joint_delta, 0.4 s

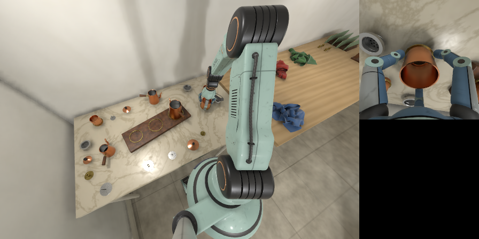R joints 25 39 106 4 32 -109, 434 -212 32, -1 1 -100, 16 99 1, 69, tips 0 -42 147, 37 21 147, -37 22 147. Torso joints 315. Base. Camera 30 181 701, 47 -22 -86, -42 -91 0

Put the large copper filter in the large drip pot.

R500500500500500500475t500527492i469482488m530483489 B500500500
